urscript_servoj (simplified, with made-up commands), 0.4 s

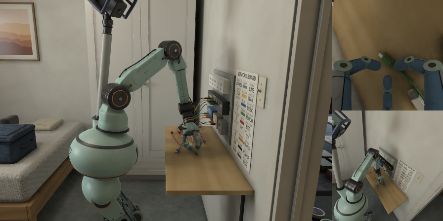R joints -14 41 118 -64 43 -19, 393 -50 827, 3 -61 -79, -3 79 -61, 29, tips 0 -22 132, 19 11 133, -19 11 133. Torso joints 285. Base. Camera -144 -1226 1344, 29 93 -23, 96 -30 1
servoj([-0.2385, 0.7141, 2.0674, -1.1255, 0.7571, -0.3264])
rq_move(203)
set_thumb([0.000, -0.022, 0.132])
set_index([0.019, 0.011, 0.133])
set_middle([-0.019, 0.011, 0.133])
set_torso([0.285])
set_base([0.000, 0.000, 0.0000])

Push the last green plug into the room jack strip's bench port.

servoj([-0.2181, 0.7784, 2.0412, -1.1742, 0.7475, -0.2784])
set_thumb([0.000, -0.022, 0.133])
set_index([0.020, 0.011, 0.132])
set_middle([-0.020, 0.012, 0.132])
set_base([0.000, 0.000, -0.0004])
